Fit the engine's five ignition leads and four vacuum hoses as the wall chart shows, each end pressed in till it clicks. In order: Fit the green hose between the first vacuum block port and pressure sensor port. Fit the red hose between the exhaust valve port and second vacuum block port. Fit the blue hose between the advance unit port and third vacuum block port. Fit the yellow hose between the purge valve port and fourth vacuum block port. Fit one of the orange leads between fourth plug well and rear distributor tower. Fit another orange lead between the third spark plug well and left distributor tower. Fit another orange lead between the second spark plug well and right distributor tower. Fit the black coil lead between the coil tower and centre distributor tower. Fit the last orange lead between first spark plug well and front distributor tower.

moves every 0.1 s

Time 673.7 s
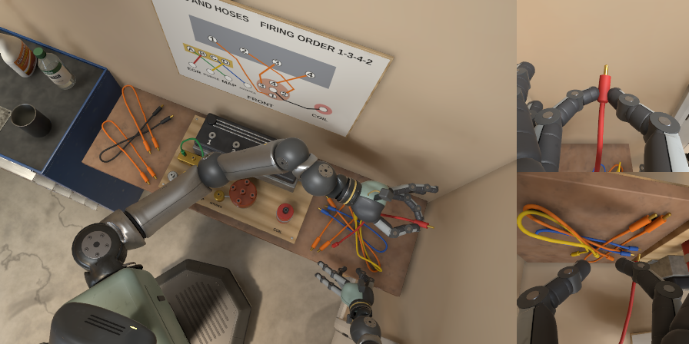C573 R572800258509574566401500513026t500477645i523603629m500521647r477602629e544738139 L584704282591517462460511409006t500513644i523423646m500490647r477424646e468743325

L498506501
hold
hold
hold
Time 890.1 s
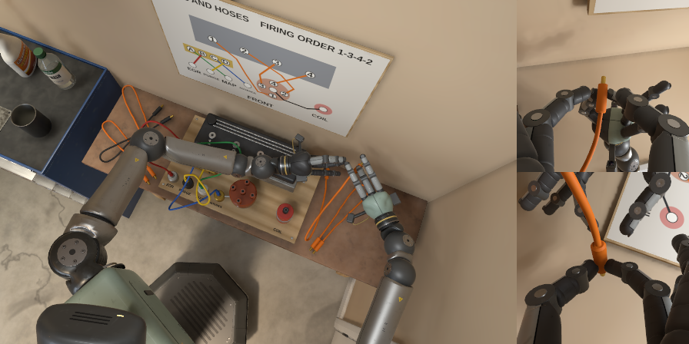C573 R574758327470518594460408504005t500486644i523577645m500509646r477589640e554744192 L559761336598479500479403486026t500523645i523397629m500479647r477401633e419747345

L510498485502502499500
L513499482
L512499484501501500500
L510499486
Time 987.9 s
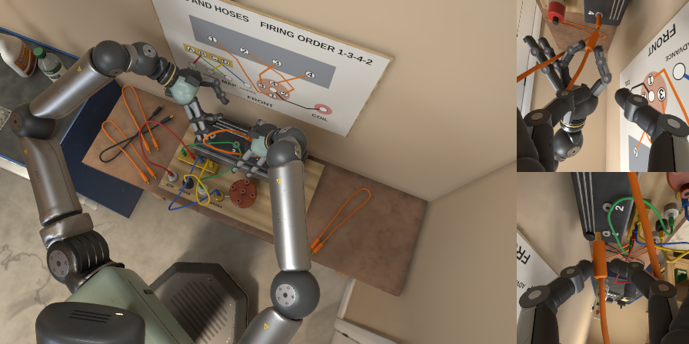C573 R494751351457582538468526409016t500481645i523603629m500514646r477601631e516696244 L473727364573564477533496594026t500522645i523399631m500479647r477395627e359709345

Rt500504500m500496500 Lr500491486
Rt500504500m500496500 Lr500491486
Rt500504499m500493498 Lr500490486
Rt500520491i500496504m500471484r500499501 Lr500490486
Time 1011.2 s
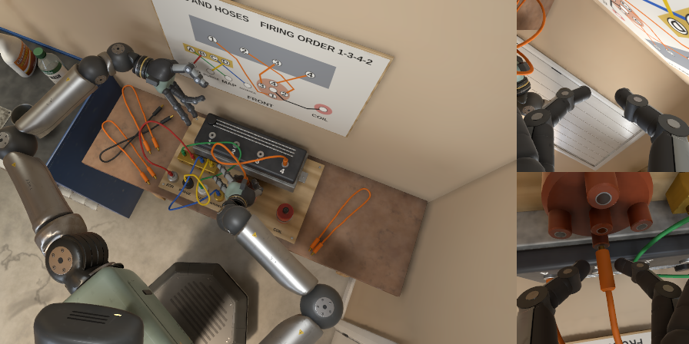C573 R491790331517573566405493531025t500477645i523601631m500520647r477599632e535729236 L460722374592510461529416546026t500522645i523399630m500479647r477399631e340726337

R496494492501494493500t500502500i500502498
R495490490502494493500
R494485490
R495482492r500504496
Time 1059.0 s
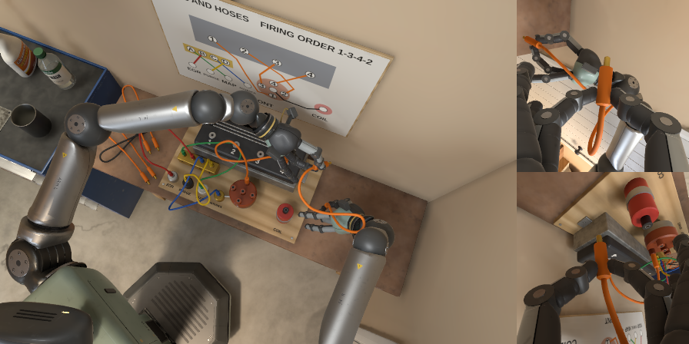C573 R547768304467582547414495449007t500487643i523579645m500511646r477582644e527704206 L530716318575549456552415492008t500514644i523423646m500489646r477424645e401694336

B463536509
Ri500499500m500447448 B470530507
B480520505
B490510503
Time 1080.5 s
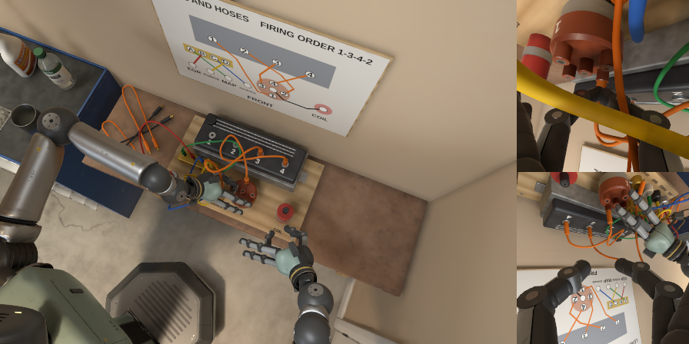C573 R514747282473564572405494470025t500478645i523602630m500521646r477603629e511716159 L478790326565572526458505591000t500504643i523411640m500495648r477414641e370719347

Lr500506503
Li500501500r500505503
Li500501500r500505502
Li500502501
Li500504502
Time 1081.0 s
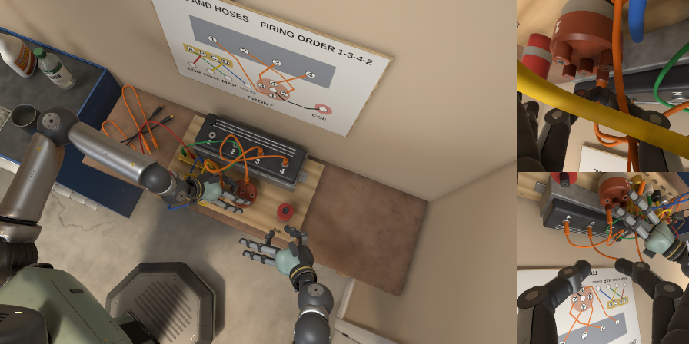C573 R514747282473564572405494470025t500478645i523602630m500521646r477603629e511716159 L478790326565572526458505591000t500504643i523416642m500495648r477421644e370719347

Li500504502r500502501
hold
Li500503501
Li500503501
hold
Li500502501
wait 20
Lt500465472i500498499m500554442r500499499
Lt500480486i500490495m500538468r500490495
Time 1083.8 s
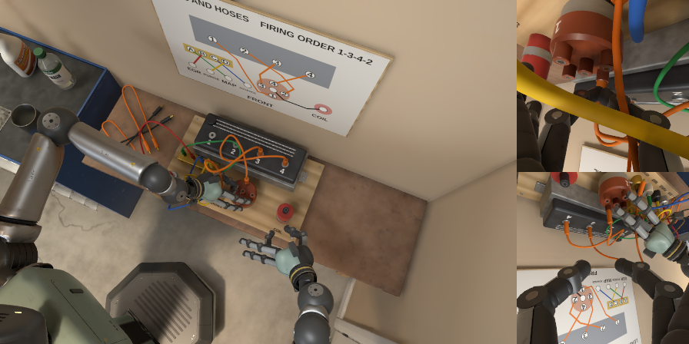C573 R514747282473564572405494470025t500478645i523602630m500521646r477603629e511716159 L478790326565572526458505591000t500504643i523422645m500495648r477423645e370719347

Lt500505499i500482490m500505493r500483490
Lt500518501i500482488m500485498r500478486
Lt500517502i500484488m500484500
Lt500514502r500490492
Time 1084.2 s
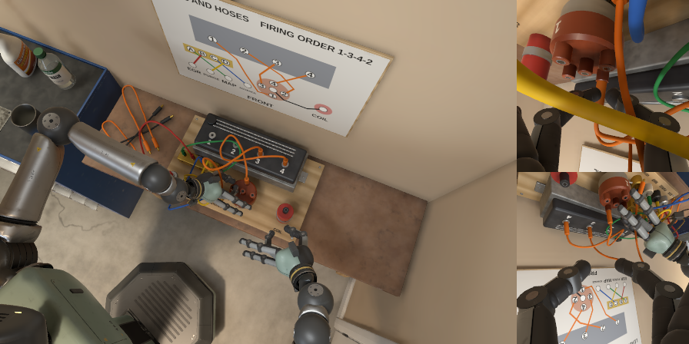C573 R514747282473564572405494470025t500478645i523602630m500521646r477603629e511716159 L478790326565572526458505591011t500515644i523404635m500487646r477402633e370719347

Li500493495m500492501r500495496
hold
hold
hold
L496498500
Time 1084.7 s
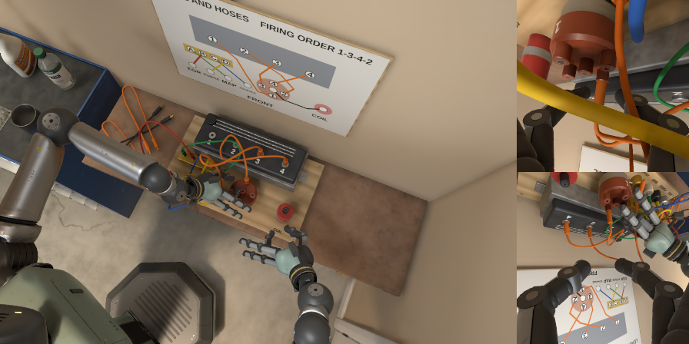C573 R514747282473564572405494470025t500478645i523602630m500521646r477603629e511716159 L478790326565572526458505591026t500523645i523397629m500479647r477397629e370719347

L490494500
L485491500
L481489500e485493503
L481490501e487491502
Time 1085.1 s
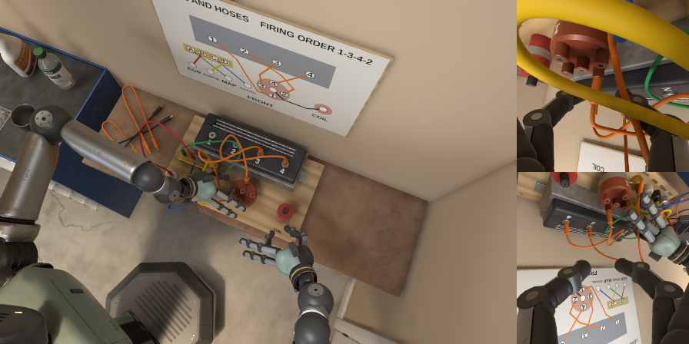C573 R514747282473564572405494470025t500478645i523602630m500521646r477603629e511716159 L473787326565572526458505591026t500523645i523397629m500479647r477397629e365717348

L485492501e488495502
L490495500
R499499500 L495497500
L498498500
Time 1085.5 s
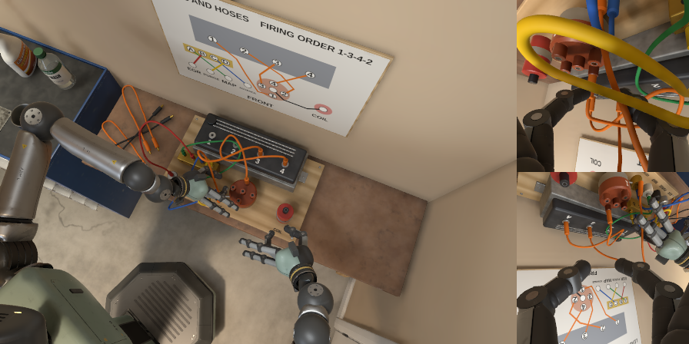C573 R514747282473564572405494470025t500478645i523602630m500521646r477603629e511716159 L469785326565572526458505591026t500523645i523397629m500479647r477397629e361716349

hold
hold
L493501497
L488502496
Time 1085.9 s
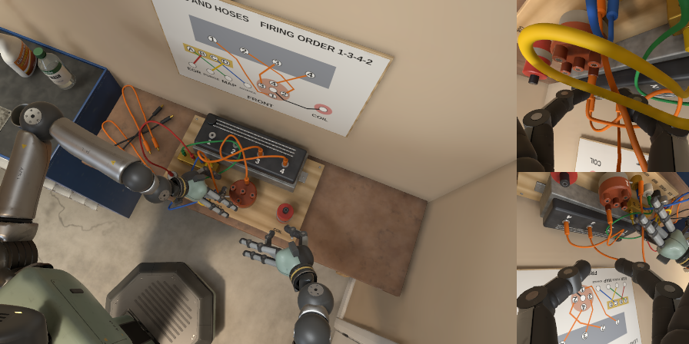C573 R514747282473564572405494470025t500478645i523602630m500521646r477603629e511716159 L467785326565572526458505591026t500523645i523397629m500479647r477397629e361716349

L487502496
L489502496
L493501497
L497500499
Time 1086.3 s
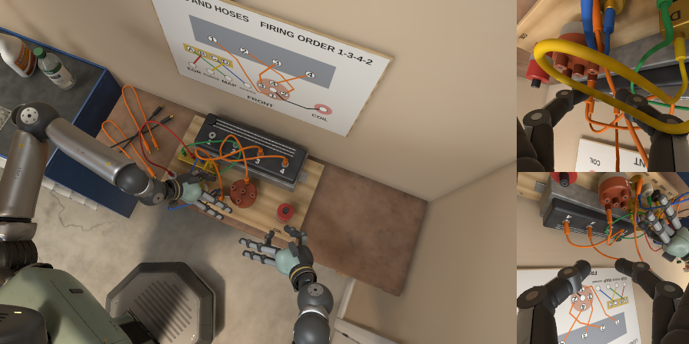C573 R514747282473564572405494470025t500478645i523602630m500521646r477603629e511716159 L464786325565572526458505591026t500523645i523397629m500479647r477397629e358716349

hold
hold
hold
hold
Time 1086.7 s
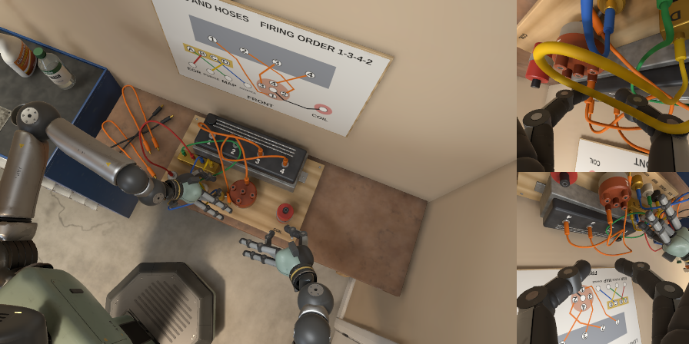C573 R514747282473564572405494470025t500478645i523602630m500521646r477603629e511716159 L464786325565572526458505591026t500523645i523397629m500479647r477397629e358716349

hold
hold
hold
hold
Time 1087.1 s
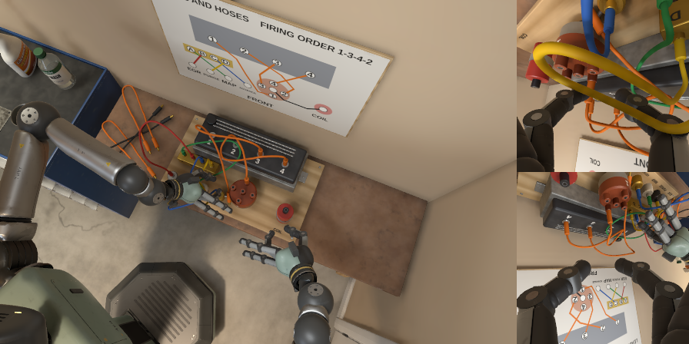C573 R514747282473564572405494470025t500478645i523602630m500521646r477603629e511716159 L464786325565572526458505591026t500523645i523397629m500479647r477397629e358716349

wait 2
L499499501498498499500
L499499503497496498500
L498500505495494497500
L498500506492492497500
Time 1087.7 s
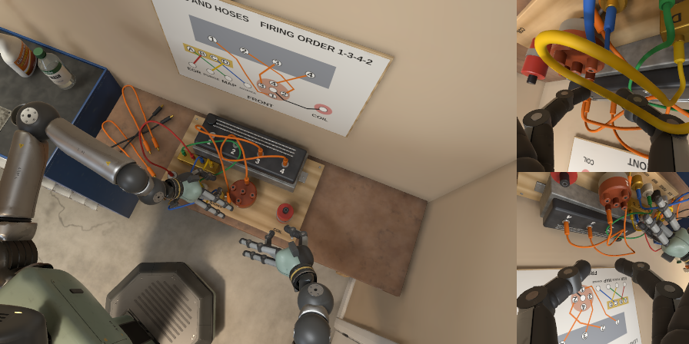C573 R514747282473564572405494470025t500478645i523602630m500521646r477603629e511716159 L464786326565571526454510588026t500523645i523397629m500479647r477397629e357717350

L498499508490489496500
L499499509490488496500
L499500509490488496500
L499500508489488495500e494503501
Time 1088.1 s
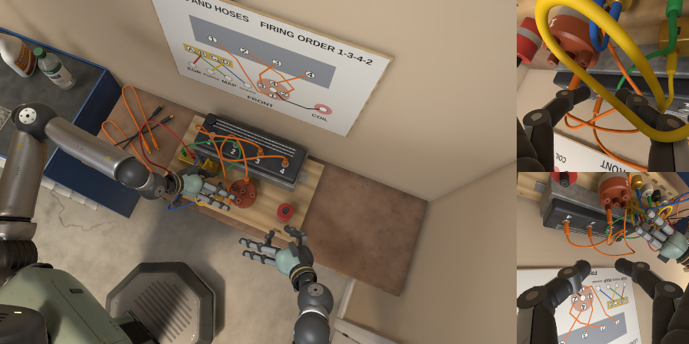C573 R514747282473564572405494470025t500478645i523602630m500521646r477603629e511716159 L464786330564572527440525576026t500523645i523397629m500479647r477397629e355719350

L499499508489488495500
L499499509489488495500
L499501508489488495500
L500503508490489496500
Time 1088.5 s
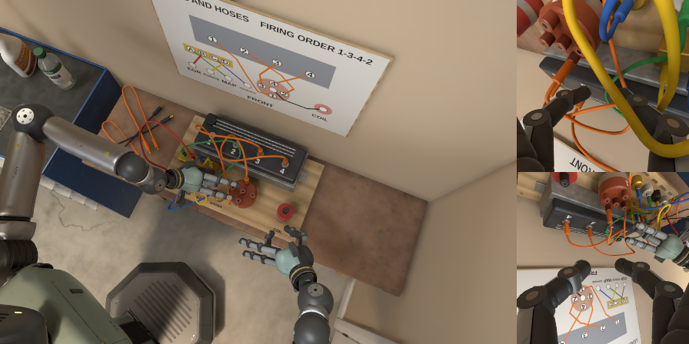C573 R514747282473564572405494470025t500478645i523602630m500521646r477603629e511716159 L464786333564572526430541559026t500523645i523397629m500479647r477397629e353721351

L500502507491490496500
L501502506493492497500
L504503507
L507504510499499499500
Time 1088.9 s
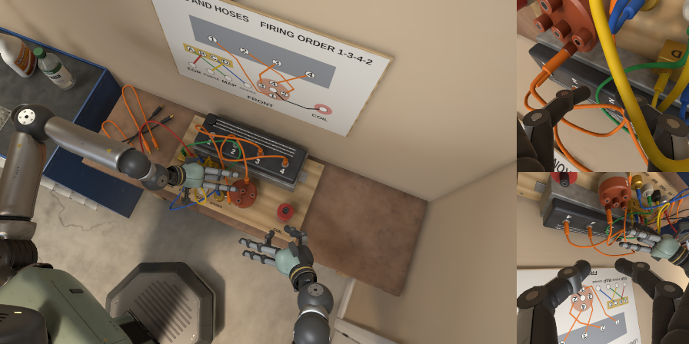C573 R514747282473564572405494470025t500478645i523602630m500521646r477603629e511716159 L465787336564572527426549546026t500523645i523397629m500479647r477397629e353723351

L507504510
L506503508
L503501505
hold
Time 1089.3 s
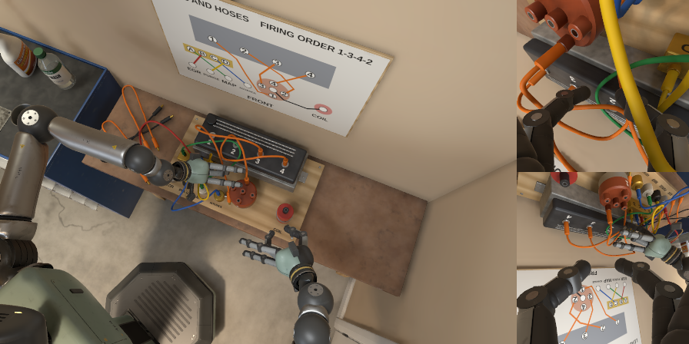C573 R514747282473564572405494470025t500478645i523602630m500521646r477603629e511716159 L468789340564572526426550545026t500523645i523397629m500479647r477397629e354724351

hold
L499500500
Lt500498500m500502500
L498501501499499498500t500495499i500501501m500507498r500501501
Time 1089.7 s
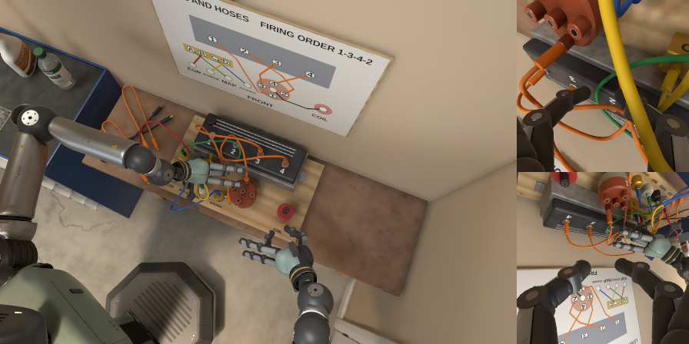C573 R514747282473564572405494470025t500478645i523602630m500521646r477603629e511716159 L468789340564572527426550545024t500522645i523397629m500480647r477397629e354724351

L497502502497497497500t500499500i500500499m500502500r500501500
L495504503495494495500i500500499
L493505504493492493500i500499499r500499499
L491507506492490491500r500496496e483509502
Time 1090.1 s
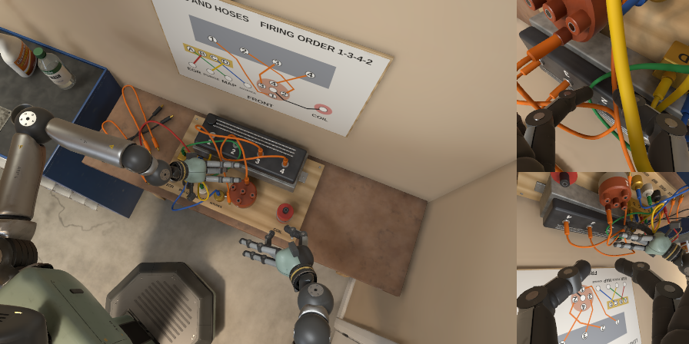C573 R514747282473564572405494470025t500478645i523602630m500521646r477603629e511716159 L466791341567569527426559533021t500520645i523397628m500482647r477401632e350727351

L491507506491490491500r500496496e482511501
L492507505492491492500e484514501
L495506504494493493500r500496496e489511499
L501508504497496496500t500502501r500496496
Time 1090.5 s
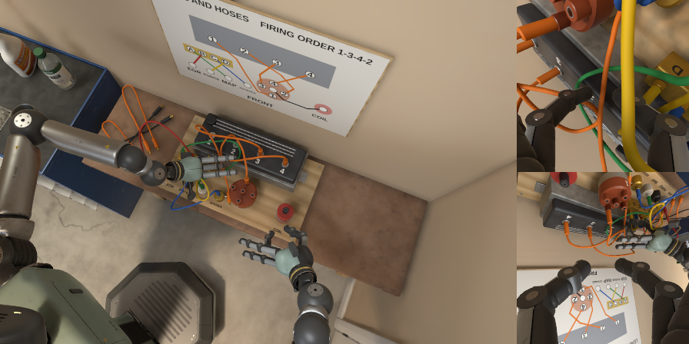C573 R514747282473564572405494470025t500478645i523602630m500521646r477603629e511716159 L464793343570565529430569517021t500520645i523397629m500481647r477400632e344731352

L507509505499499498500r500496496
L509509504
L507508504
L503505502
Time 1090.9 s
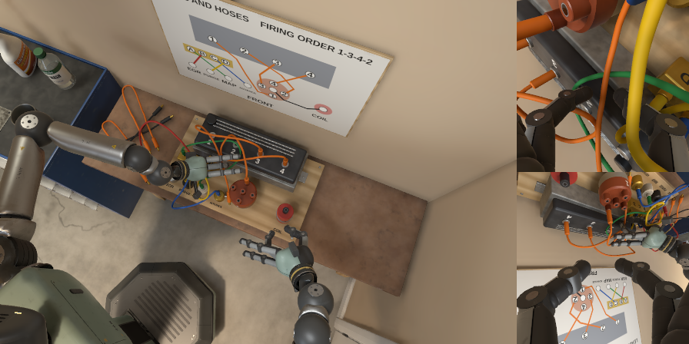C573 R514747282473564572405494470025t500478645i523602630m500521646r477603629e511716159 L468797345570565529430569516022t500521645i523397629m500481647r477401632e346733352

hold
hold
hold
hold
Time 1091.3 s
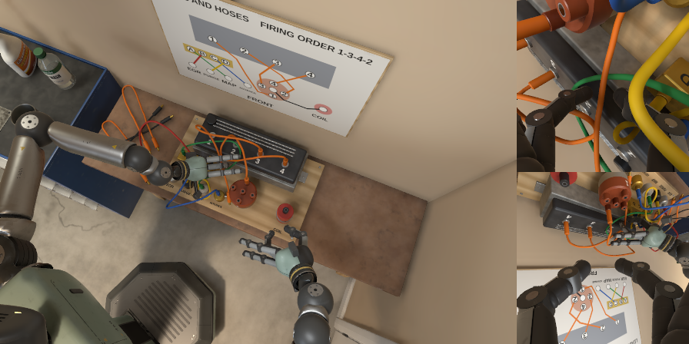C573 R514747282473564572405494470025t500478645i523602630m500521646r477603629e511716159 L468797345571564529430570517022t500521645i523397629m500481647r477401632e346734351

hold
L499498500t500497500m500503500r500497497
L499497500t500494500m500505500
L499497500m500505500
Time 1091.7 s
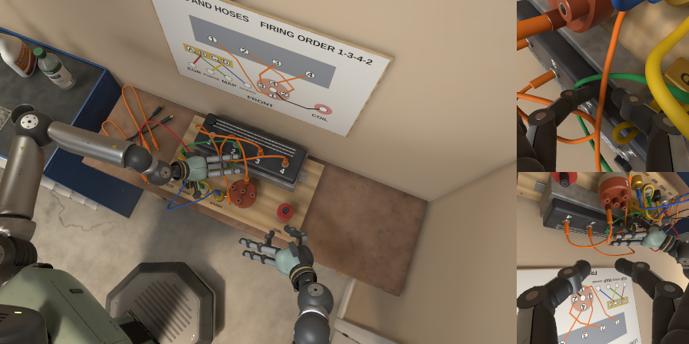C573 R514747282473564572405494470025t500478645i523602630m500521646r477603629e511716159 L468797345571564529430570517016t500517645i523397629m500484647r477401633e346734352

Lt500495500m500505500
Lt500495500m500505500
Lt500495500m500505500
Lt500495500m500505500
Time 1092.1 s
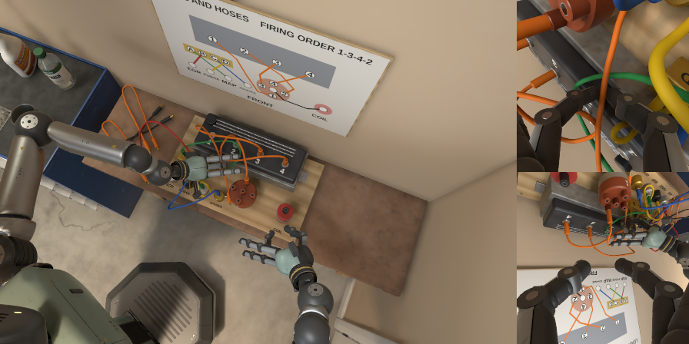C573 R514747282473564572405494470025t500478645i523602630m500521646r477603629e511716159 L468796345571564529430570517005t500512645i523397629m500490647r477402633e346734351

Lt500495500m500505500
Lt500494500m500506500
Lt500494499m500507499
L499498499t500497499m500504499
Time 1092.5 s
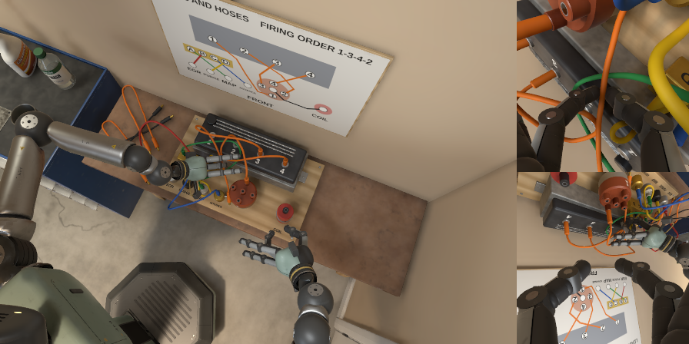C573 R514747282473564572405494470025t500478645i523602630m500521646r477603629e511716159 L467796345571564529430570517003t500511647i523397629m500490648r477402633e346734352

L499495498t500485493i500503503m500522489r500498498
L500491497t500474485i500506505m500537476r500501500
L501486495t500467478i500506505m500546464r500503503
L501481493t500467479i500506505m500545465r500505503
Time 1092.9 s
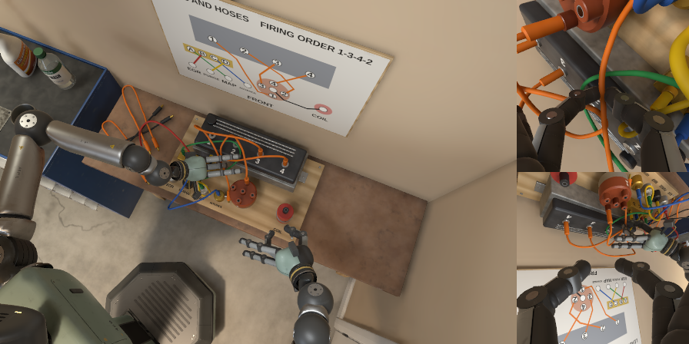C573 R514747282473564572405494470025t500478645i523602630m500521646r477603629e511716159 L468792343571564529430570517000t500509645i523402633m500492647r477405636e346732352

L500478492t500468480i500506505r500504503
L500476491i500506505r500505503
L500475490i500507505r500507504e508483499
L500475489r500505503
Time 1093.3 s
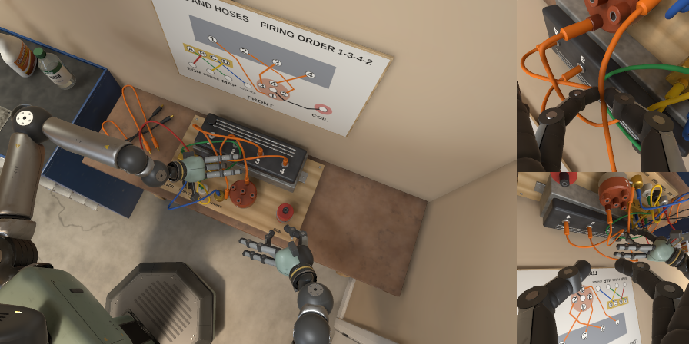C573 R514747282473564572405494470025t500478645i523602630m500521646r477603629e511716159 L468782339571564529430570517000t500509645i523409639m500492647r477412640e349727351

L500475490r500506503
L500476490i500503502r500506503
L499480491504505499500i500503502
L498481493508510498500i500503502r500505503
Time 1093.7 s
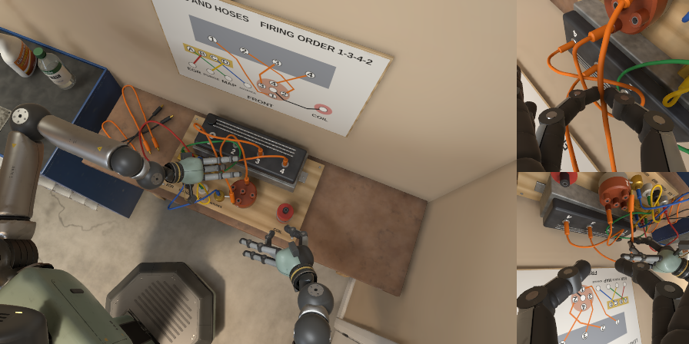C573 R514747282473564572405494470025t500478645i523602630m500521646r477603629e511716159 L469773335573562528432569523000t500509645i523413641m500492647r477418643e350721351

L497483495510513497500r500505502
L498482494510514497500
L498482493511514497500r500502501
L499481493511514497500
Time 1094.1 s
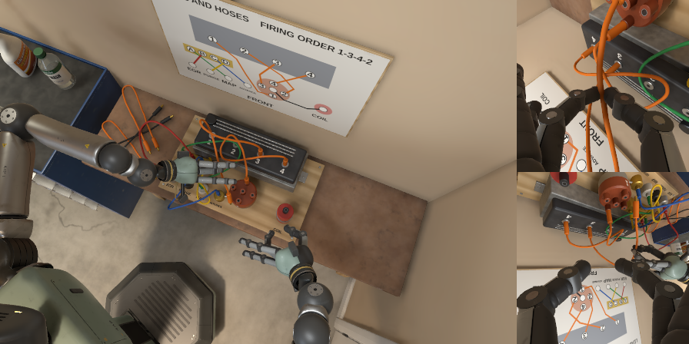C573 R514747282473564572405494470025t500478645i523602630m500521646r477603629e511716159 L468765333581555522442566547000t500509645i523414642m500492647r477422645e343722351

L499481494511514497500
L498481494510514497500
L498481494510514497500e486497499
L498481495511514497500
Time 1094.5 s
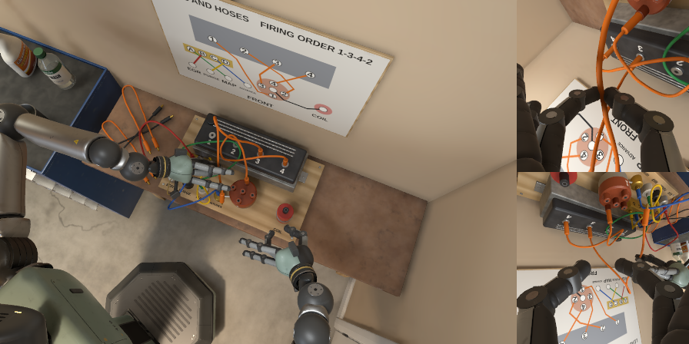C573 R514747282473564572405494470025t500478645i523602630m500521646r477603629e511716159 L468757330586549512457559568000t500509645i523414642m500492647r477422645e336721351

L499481495511514497500
L499482495511514498500
L499481495511515497500
L499480495510514497500
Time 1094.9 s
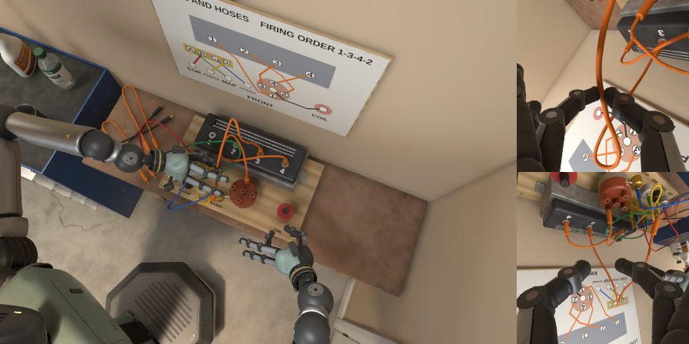C573 R514747282473564572405494470025t500478645i523602630m500521646r477603629e511716159 L468749328590544501476548584000t500509645i523414642m500492647r477422645e332720350

L499480495510514497500
L499481495511514497500
L499481495511514497500
L500480495511514497500
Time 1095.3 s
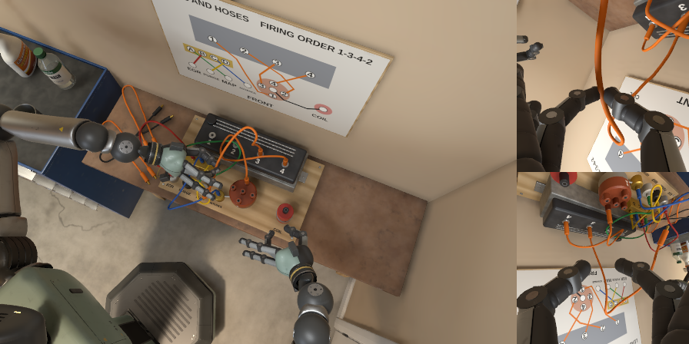C573 R514747282473564572405494470025t500478645i523602630m500521646r477603629e511716159 L468741326590541489497534594000t500509645i523414642m500492647r477422645e329719350

L500480495511514497500
L499481495511514498500
L499480496511514498500e503489499
L500480496510514497500
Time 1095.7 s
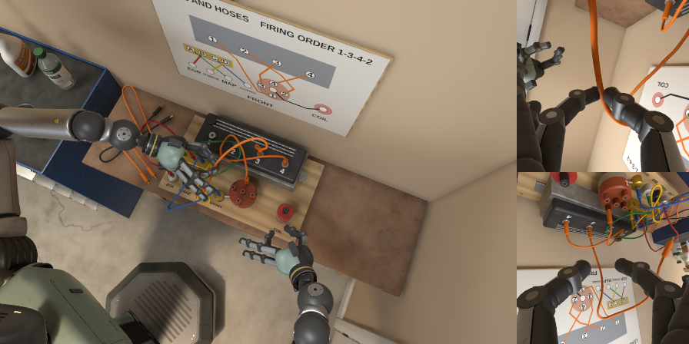C573 R514747282473564572405494470025t500478645i523602630m500521646r477603629e511716159 L469733324588541476518517597000t500509645i523414642m500492647r477422645e330716349

L500480496510514497500
L500481496511513497500
L500483496510512498500
L499487497507509499500
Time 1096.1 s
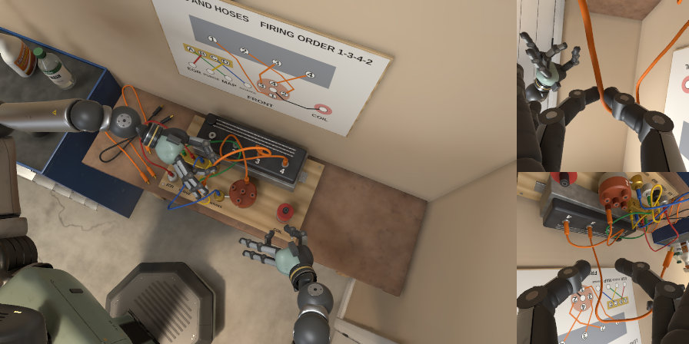C573 R514747282473564572405494470025t500478645i523602630m500521646r477603629e511716159 L469725322584542466536503593000t500509645i523414642m500492647r477422645e332712349

L499492498503505499500
hold
hold
hold
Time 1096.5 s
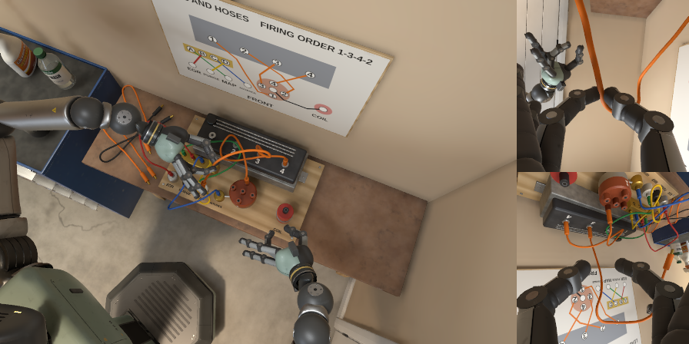C573 R514747282473564572405494470025t500478645i523602630m500521646r477603629e511716159 L469724322583542464539501592000t500509645i523414642m500492647r477422645e333711349

hold
hold
hold
hold
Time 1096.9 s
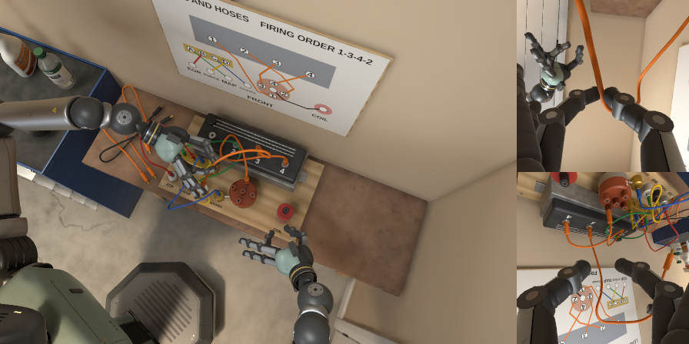C573 R514747282473564572405494470025t500478645i523602630m500521646r477603629e511716159 L469724322583542464539501592000t500509645i523414642m500492647r477422645e333711349

R487502509500493502500 L499500498501500500500
R475505518499486505500
R469508524499481508500 L499499500
R468509526499478509500e506496547
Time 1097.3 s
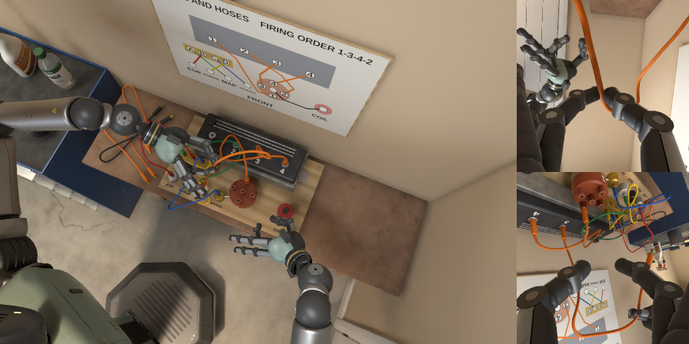C573 R503750289453562563415486450025t500478645i523602629m500521646r477603629e513716168 L469725322583542465539501592000t500509645i523414642m500492647r477422645e333711349

R468508525500475510500e503493554 L498499500
R469507523501475510500
R470507522501476511500
R469507523502477511500
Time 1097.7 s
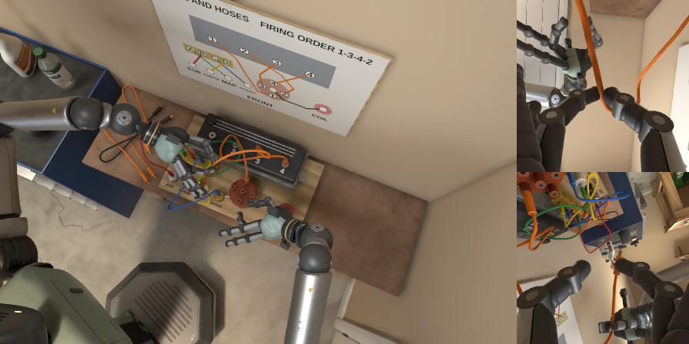C573 R490753300424552540442475423025t500478645i523602629m500521646r477603629e513713192 L469725322583542465539501592000t500509645i523414642m500492647r477422645e333711349

R466507525502477512500
R463505526503478512500
R461499524503482510500
R462494519502488507500
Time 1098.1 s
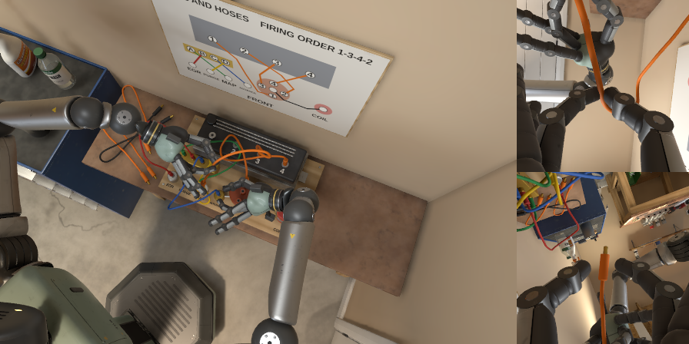C573 R474754311409537517471472408025t500478645i523602629m500521646r477603629e506713219 L469725322583542465539501592000t500509645i523414642m500492647r477422645e333711349

R467490513501495504500
R473489509
R479489506500500500500
R484492505
